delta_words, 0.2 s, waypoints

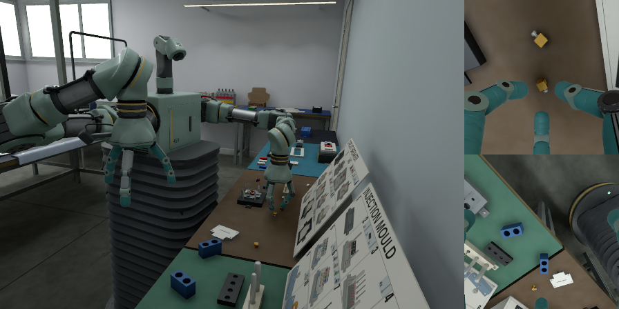R -201 244 614, 0 100 0, -6 0 100, 142, tips 0 -82 147, 71 41 147, -71 41 147. L 167 437 962, 0 100 1, 100 0 -9, 33, tips 0 25 147, 21 -13 147, -22 -12 146. Base. Camera 485, 1 26 96, 100 -4 0

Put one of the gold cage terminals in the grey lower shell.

R right 0 L left 1 down 10 cw 2 close 9t500495498i493504497m506503498 B500500500
